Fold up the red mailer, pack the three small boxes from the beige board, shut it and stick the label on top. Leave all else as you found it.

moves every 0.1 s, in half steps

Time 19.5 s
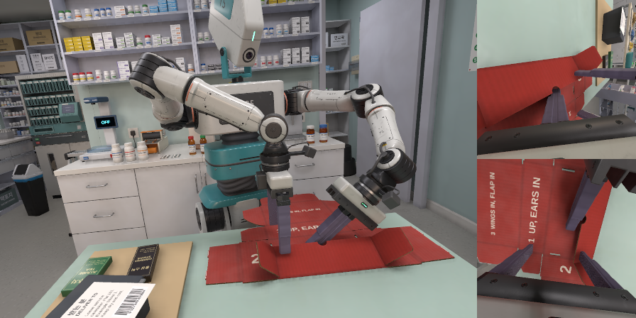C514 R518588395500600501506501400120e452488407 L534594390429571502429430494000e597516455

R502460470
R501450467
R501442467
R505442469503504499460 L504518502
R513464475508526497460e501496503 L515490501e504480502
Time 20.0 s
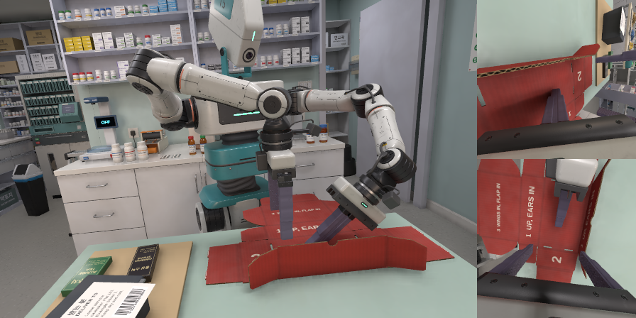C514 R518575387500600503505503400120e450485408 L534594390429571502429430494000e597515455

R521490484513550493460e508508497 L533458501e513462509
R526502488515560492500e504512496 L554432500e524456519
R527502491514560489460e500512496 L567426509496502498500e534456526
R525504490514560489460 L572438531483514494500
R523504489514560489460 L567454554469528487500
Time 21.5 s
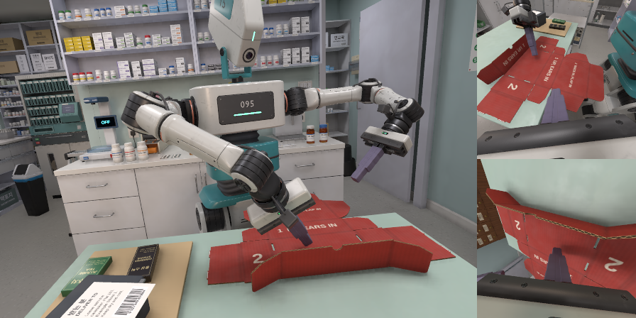C514 R534590390545580539412548502000e445508402 L580571436431568475455486588000e632511527

R504534506 L557516582468530520500
R501530503 L554516576470528519500
R499520502 L534510548483518512500
L512504517496508504500
hold
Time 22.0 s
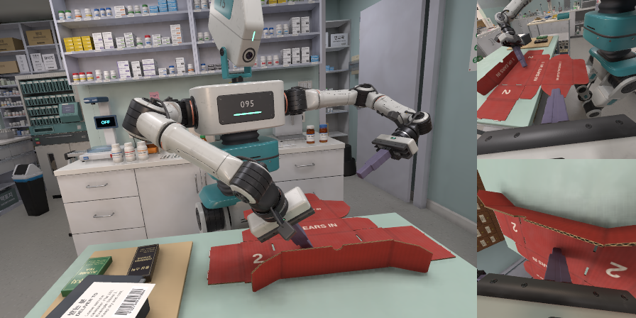C514 R534594390547579540413549505000e445511402 L591574452418553477473501596000e630515538

hold
hold
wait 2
L502502496
L502504496
hold
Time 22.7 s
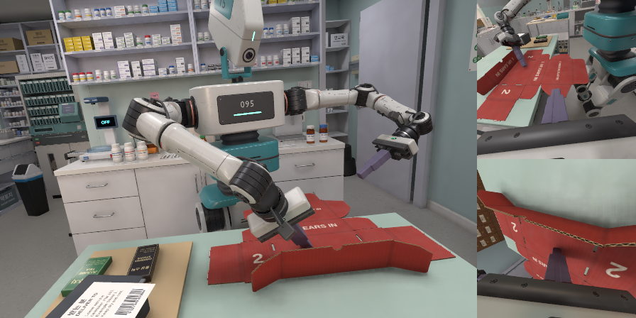C514 R534594390547578540413549505000e445511402 L591574452418553477474500596000e630515537

hold
hold
L501524498
L504548497
L505560498
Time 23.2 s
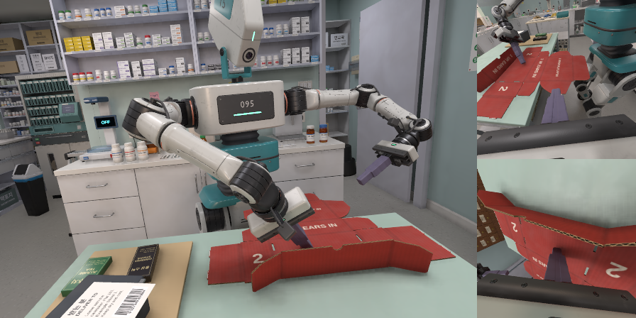C514 R534594390547578540413549505000e445511402 L591581452418553478474500596000e630516535

L503562499
L492578498498500508500
L479592494496500516500
L457586487496498513500
L436570481498498508500
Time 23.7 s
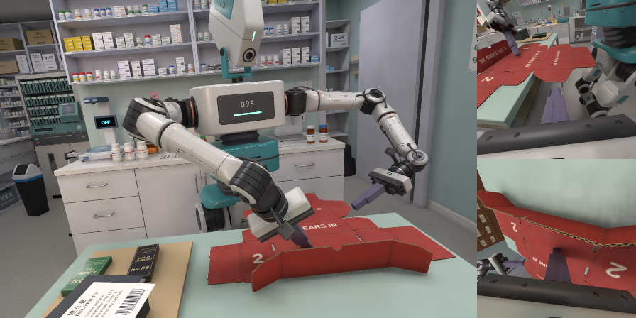C514 R534594390547579540413549505000e445511402 L584602450414544476473500596000e632521522

L422552477498500504500e497522452
L416540471499500502500
L413536472
L417528474
L438494480
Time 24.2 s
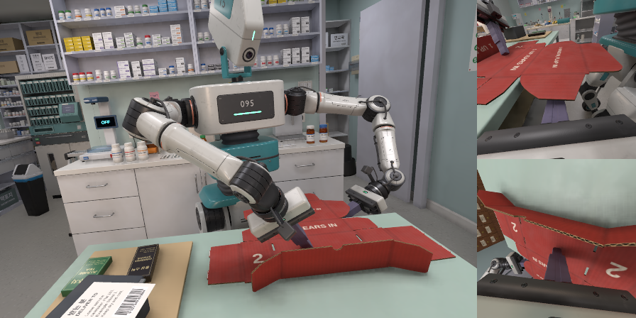C514 R534594390547578540413549505000e445511402 L561611443413543476474500597000e630528510

L463458488500500500500
L487436496500502500500e507466517
L496428498500504500500e507462521
L499424497501508498500e505468525
L500424496501512494500e503474517
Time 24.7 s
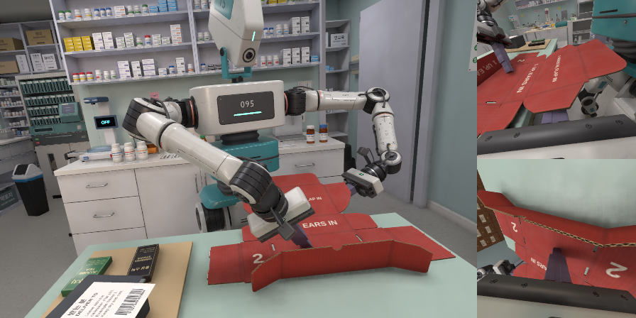C514 R534594390547578540413549505000e445511402 L558593442412544480478500598000e632520514

L502426487502512492500
L502426479502510492500
L502430470503508490500
L503436459501506489500
L503442450499506493500
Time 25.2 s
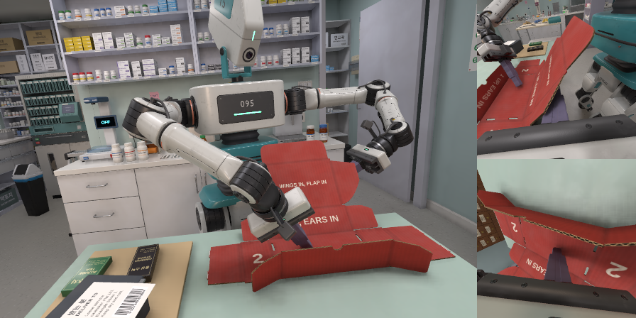C514 R534594390547579540413549505000e445511402 L559576436415551487485500599000e632513512

L503446445500504496500e492470453
L504452439502502496500
L504458435502500496500
L504468430
L505476427
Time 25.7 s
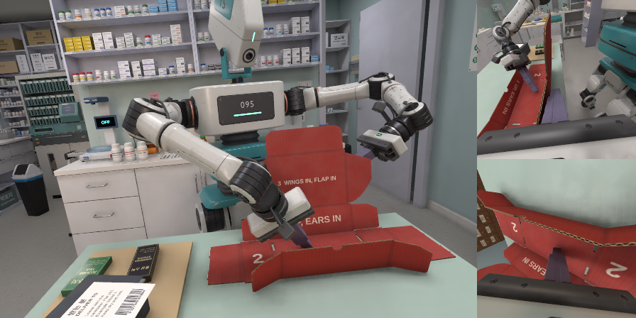C514 R534594390547579540413549505000e445512402 L560562418417554489487500599000e629507498

L505486424
L505492422498500499500
L505498422
L505506428e467504436
L503506454
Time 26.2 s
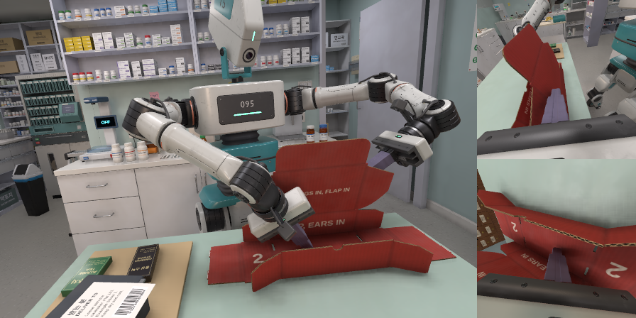C514 R535594390547578540413549506000e445511402 L561561400417554490488500599000e621508480

hold
L502502496
hold
L503502504
L503500539
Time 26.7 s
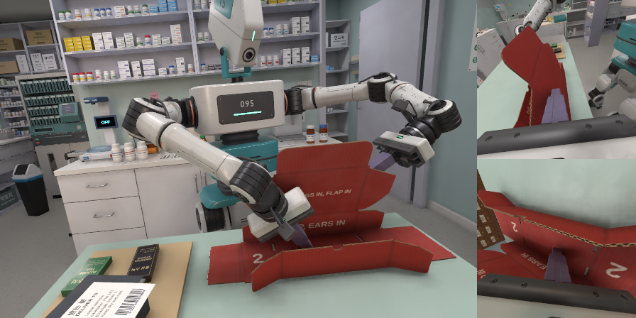C514 R535594390547578540413549505000e445511402 L561561399417554489487500599000e620508478

L505502579
L508510596
L508520596e534500589
L507530593e526504582
L515534586503500499500
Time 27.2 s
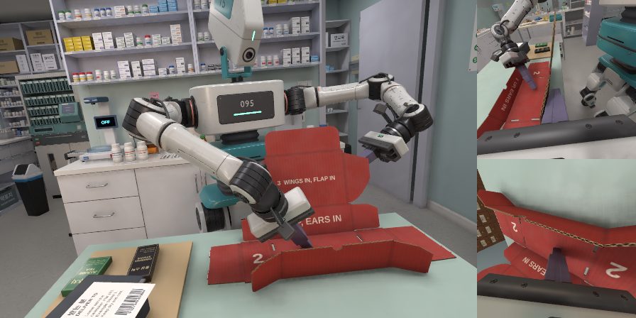C514 R535594390547578540413549505000e445511402 L563566424417555488487501599000e629507501

L546524555504500493500
L581508521503502486500
L597504502503502481500
L598508493504500479540
L588520481497500474540e496484485
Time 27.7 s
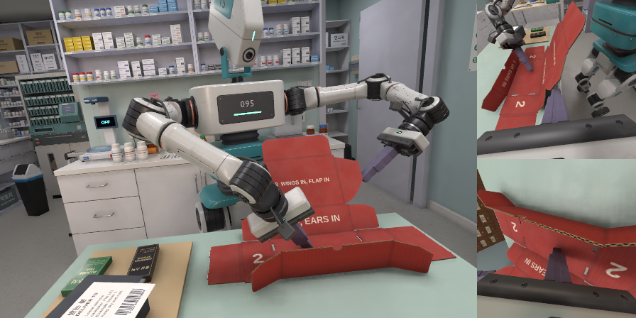C514 R535594390547579540413549505000e445511402 L585569428426567489486501599000e631507509

L573534467489502468540
L547550454480502459540
L526562448474500453540
L502560452472500457539
L480552459477500466500
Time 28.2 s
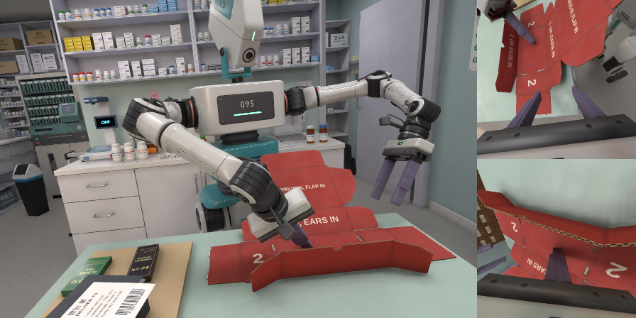C514 R535594390547578540413549505000e445511402 L593581418452585476492523597080e630505506

L462540472487500482500
L450530484
L445526493e496510476
L448524496500500500465
L468514497
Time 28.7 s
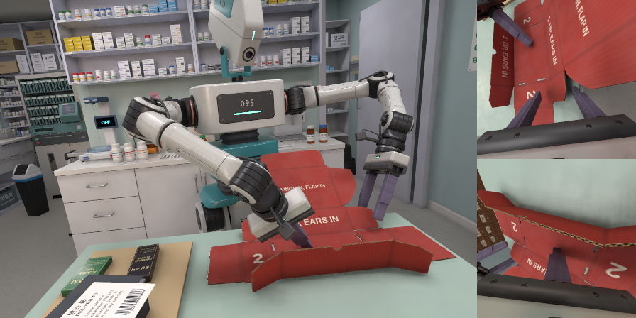C514 R535594390547578540413549505000e446511402 L580590414459587471494529595080e629505501

hold
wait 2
L501502498
hold
hold
L502502496503500499460
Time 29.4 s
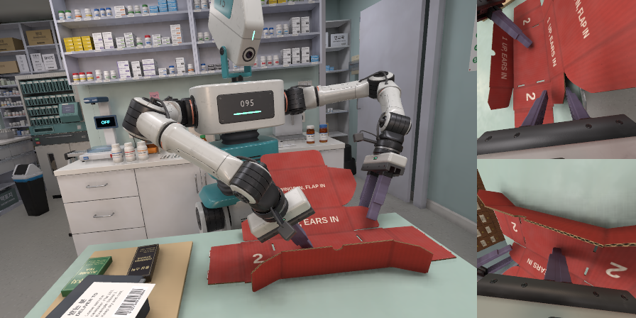C514 R535594390547578540413549505000e446511402 L579590414459586471494530595045e629506500

L503504490511500501460
L504508484518500500460
L504510479522500500500
L502512479524500501490
L503520486526500502495
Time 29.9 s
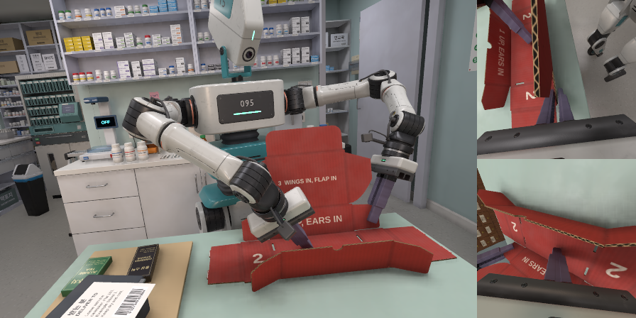C514 R535594390547579540413549505000e446511402 L580592410459590485494514599014e625505488

L503510481521500502500
L501508489513500500500
hold
hold
hold
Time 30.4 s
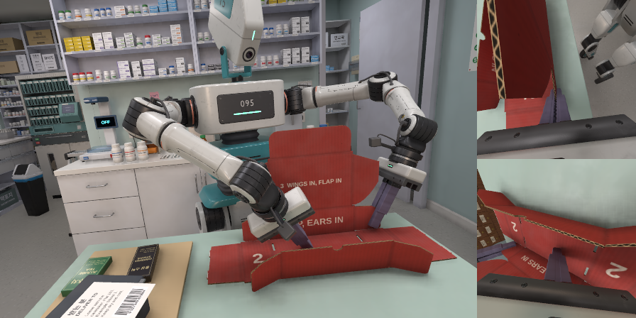C514 R535594390547579540413549505000e446511402 L580593408458591494494504600003e622507481

hold
hold
R495512511499492502500 L493502501501524498500
R490510520499486502500 L485500504501548498500
R487512525501484503500 L478500509502558496500
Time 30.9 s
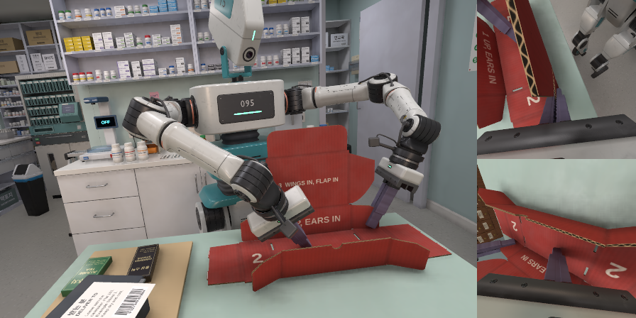C514 R534594392545579542413549500000e445511402 L578593408459591503516504599002e620508478

R487512527501486503500 L474500512502558496500e466502452
R487512527501486503500 L470500514501558498500e465500453
R487512527502486501500 L470500516501558498500e465498458
R487512527502486501500e502498501 L467500517501558498500
R487512527501486503500 L465502516502558496500
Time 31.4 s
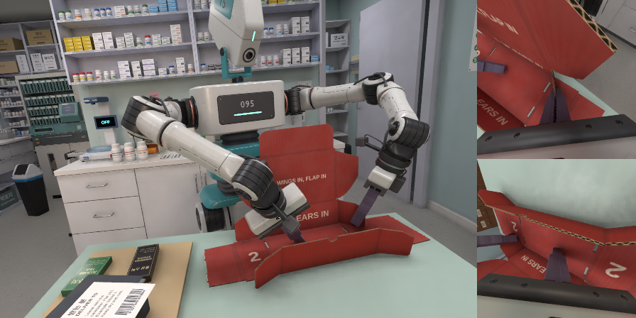C514 R531594397540579547414549490000e445510402 L570593412469592524565503576002e611507466

R488512528501486503500 L463502520502558496500
R488512528502486501500 L462502521501556498500
R487512527502486501500 L460502522501556498500
R487512525501488503500 L462502521503554499500
R491512518501492503500 L475500514503534499500
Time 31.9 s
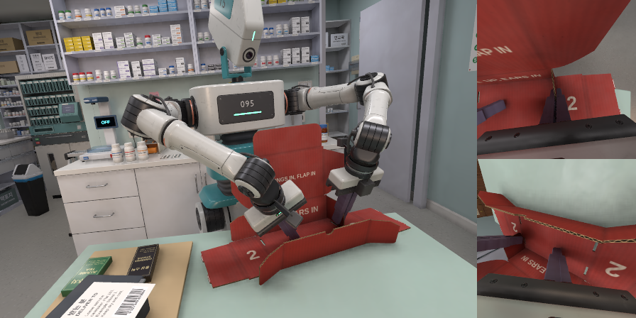C514 R528594402535579550415549482000e445509402 L560593418487592537594500533002e601507458

R495512511
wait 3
L500500500
hold
hold
R496482507
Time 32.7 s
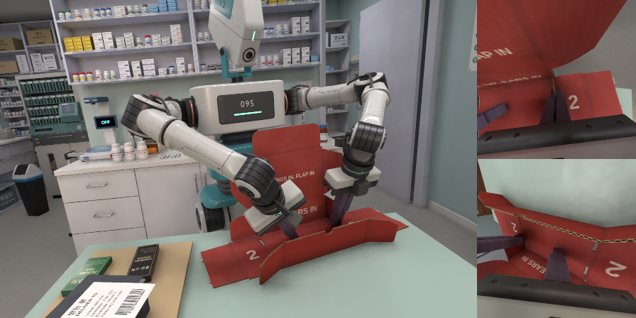C514 R528594403535579551415549481000e445509402 L560593418488592536595500532002e600507457

R496458507
R501462503 L499498502
hold
hold
R500500500
hold
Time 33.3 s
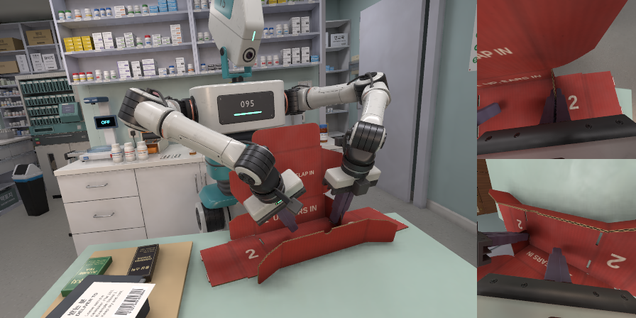C514 R528588404534579551415549481000e444506402 L560593418487592537595500532002e601507457

hold
hold
hold
R499498502
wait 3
R499502502
R497502505 L499500506 B503500500
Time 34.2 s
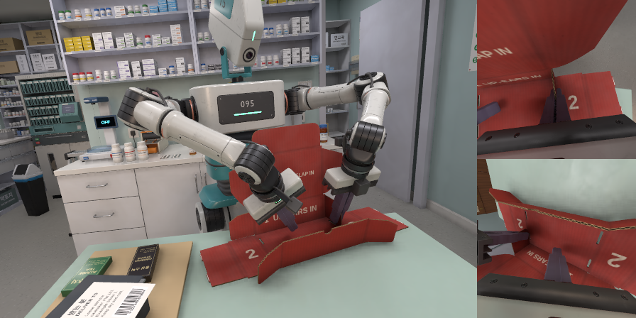C514 R528588404534579551415549481000e444505402 L560593418487592537595500532002e601507457

R495500511 L496500513 B506500500
R495500515 L495502515 B509500500
R494500521 L495502520 B511500500
R492500525 L493500523 B512500500
R492500525 L491500527 B514500500
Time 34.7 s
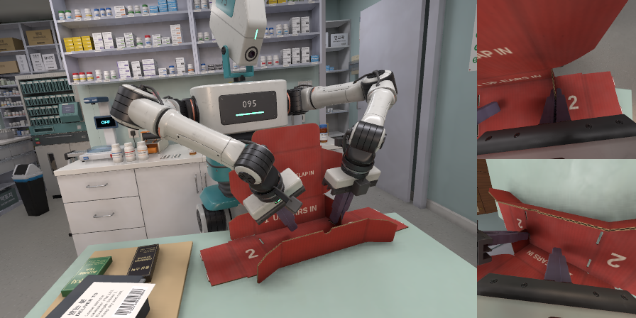C514 R528588404534579551415549481000e442504397 L560593418488592536595500532002e605506455

R491500527 L490500529 B514500500
R491500527 L489500526e507490508 B514500500
R490500524 L490500524e505488507 B513500500
R492500521 L494500521 B512500500
R494500517 L495500518 B509500500
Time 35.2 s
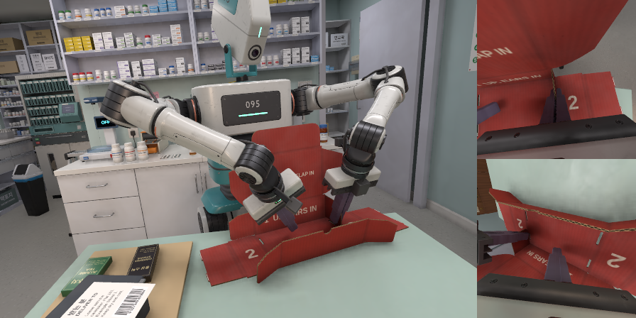C514 R528588404534579551415549481000e441502391 L560593418487592536595500532002e610504451

R496500513 L496500513 B507500500
hold
R499500502 L498500504
R499500502
hold
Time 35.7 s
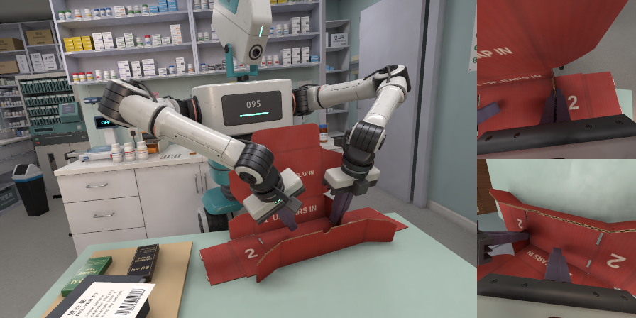C514 R528588404534579551415549481000e440501389 L560593419487592537595500532002e611504450

hold
hold
L501508498504500502500
L499518497506500501500
L498524495506502501500
R494500495499500502500 L498530495504502502500
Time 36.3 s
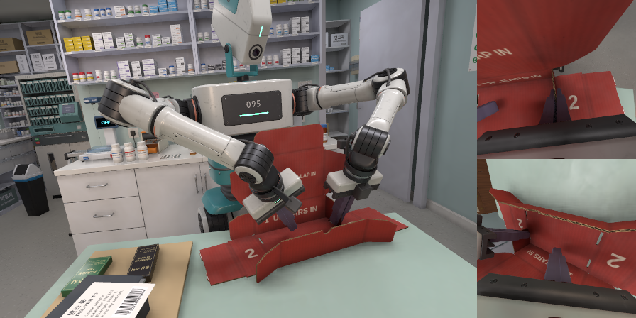C514 R528588404534579551415549481000e440501389 L560594418486590541595500532003e609506448

R460500473492500507500 L500528496
R420500449484500514500 L499524497
R402498437481500520500
R404496434480498521500e451482513
R410496426480498521500e454498511
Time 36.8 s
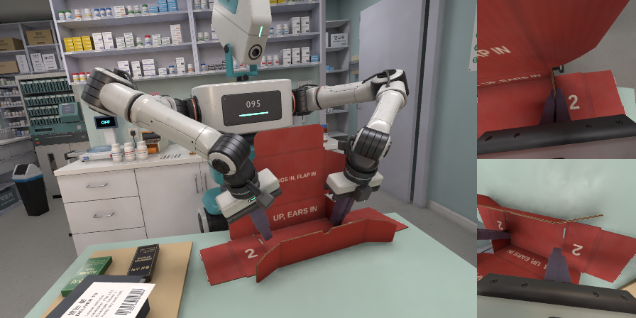C514 R511587394524588541410536476000e430495392 L560594418486590541595500531002e609507447

R418498414479498523500e476492508
R436498401480498526500e511488501
R458500392483498525500e537508489
R494508392487498521500e563526482
R528516400491498513500e591534479
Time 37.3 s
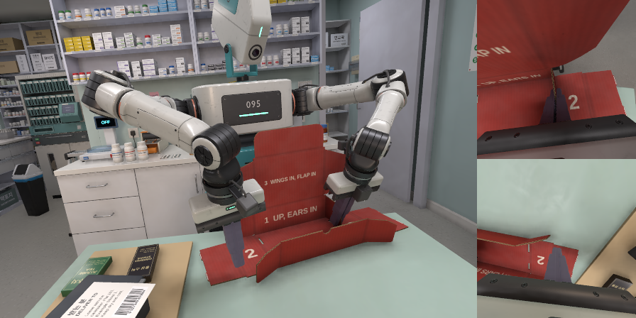C514 R494587366503597524405511470000e434497391 L560594418486590541595500531002e609507447

R560522429e601532486
R577524463e595530494
R580524497497500501500e574524499
R570520522
R529512532
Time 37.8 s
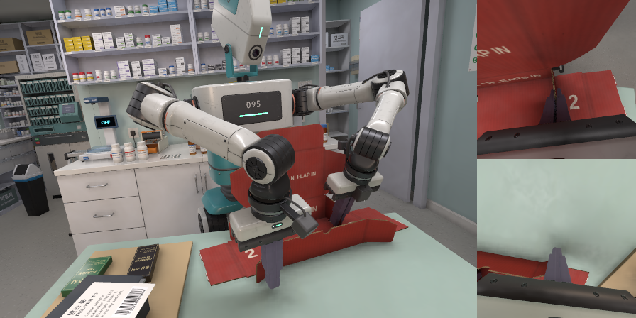C514 R511592359500598522405507469000e455504389 L560594418486590541595500531002e609507447

R487502534
R462494539500500496500
R457492550500500491500
R466492559496502485500
R483494565494502481500
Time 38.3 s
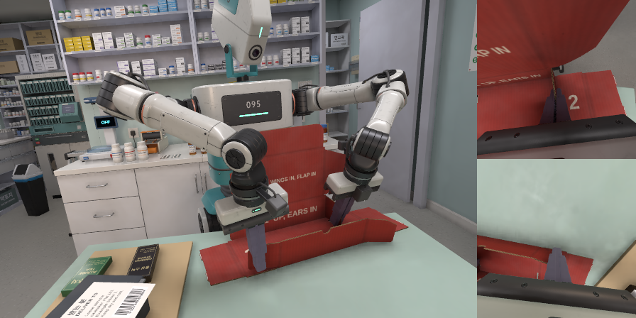C514 R504591370505598520405511469000e437497391 L560594418486590541595500531002e609507447

R511494568488502479500
R533496564483502480500
R554494549476502486500
R567494531472502493500
R573498505471502499500e572476496
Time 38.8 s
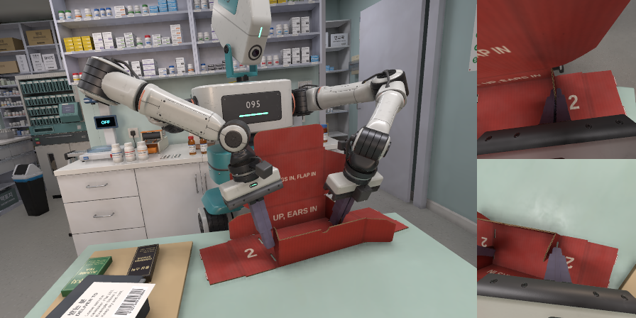C514 R513588386521598499407520468000e432488394 L560594418487590541595500531002e609507447

R571502484476502504500e580492493
R556506472485502504500
R532504476493502501500
R491490500504500497500
R454472524515498496500
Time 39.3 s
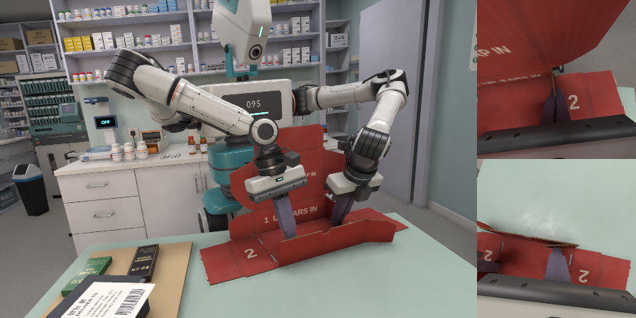C514 R524588383519597486406514467000e443487393 L560594418486590541595500531002e609507447

R430456523531496491500
R428452509540496487500
R453472501528496489500
R485492499511498496500
R501500498
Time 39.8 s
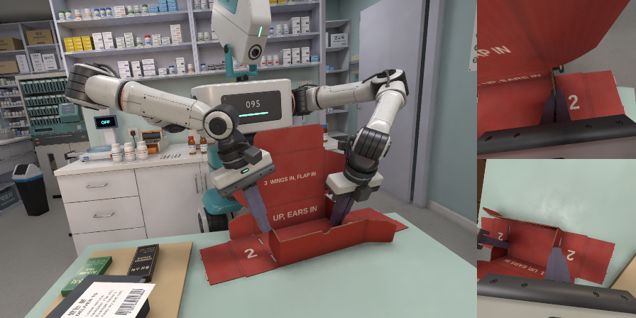C514 R510579387528596509409529469000e421491396 L560594418486590541595500531002e609507447

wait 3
R502504496
hold
hold
R502502496
hold
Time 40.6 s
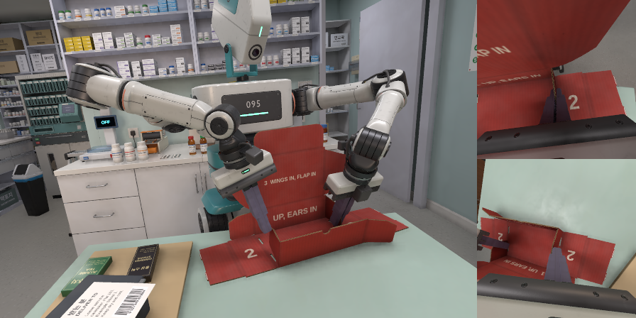C514 R510579387527596509409529470000e422491395 L560594418486590541595500531002e609507447

hold
R459508502514498489500
R418514508527498478500
R399518514532498471500
R408520523530496471500
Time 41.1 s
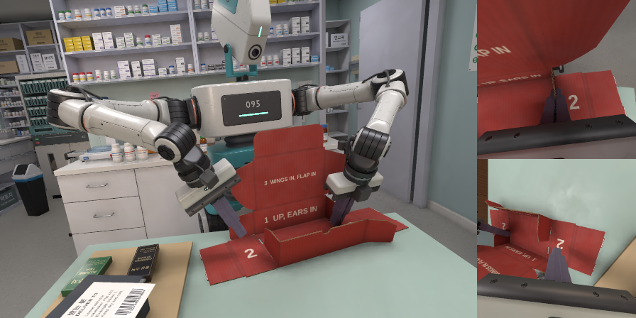C514 R495581389540589524415545474000e403502402 L560594418486590541595500531002e609507447

R425524547524498479500
R442528571516498486500
R461528588511498492500
R479526590508498493500e461514547
R514520574
